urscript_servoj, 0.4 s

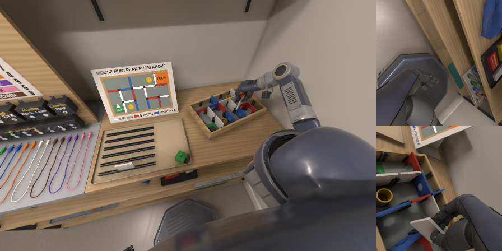R joints 85 66 -61 74 81 -78 -57, 467 -532 998, 11 -17 -98, 84 54 0, 4, tips 15 37 124, 24 56 125, 7 55 126, -10 41 64, -21 39 58. L joints 2 -24 61 66 53 -98 -2, 98 250 686, 6 -99 -14, -40 -15 90, 96, tips 15 12 123, 21 -106 124, 4 -106 125, -13 -107 122, -28 -104 102. Torso joints 612. Base. Head -25 52. Camera 99 -33 1466, 55 -26 -79, -42 -91 0
servoj([1.4772, 1.1465, -1.0673, 1.2995, 1.4188, -1.3564, -0.9969]) # right
rq_move(245) # right
set_thumb([0.015, 0.037, 0.124]) # right
set_index([0.024, 0.056, 0.125]) # right
set_middle([0.007, 0.055, 0.126]) # right
set_ring([-0.010, 0.041, 0.064]) # right
set_little([-0.021, 0.039, 0.058]) # right
servoj([0.0302, -0.4179, 1.0656, 1.1495, 0.9263, -1.7085, -0.0278]) # left
rq_move(0) # left
set_thumb([0.015, 0.012, 0.123]) # left
set_index([0.021, -0.106, 0.124]) # left
set_middle([0.004, -0.106, 0.125]) # left
set_ring([-0.013, -0.107, 0.122]) # left
set_little([-0.028, -0.104, 0.102]) # left
set_torso([0.612])
set_base([0.000, 0.000, 0.0000])
set_head([-0.4345, 0.9135])

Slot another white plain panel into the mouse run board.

servoj([1.4062, 1.2246, -1.0362, 1.0434, 1.2691, -1.2036, -0.7846]) # right
rq_move(254) # right
set_thumb([0.015, 0.040, 0.124]) # right
set_index([0.023, 0.056, 0.125]) # right
set_middle([0.007, 0.054, 0.125]) # right
servoj([0.0305, -0.4179, 1.0652, 1.1507, 0.9263, -1.7089, -0.0272]) # left
set_base([0.000, 0.000, 0.0003])
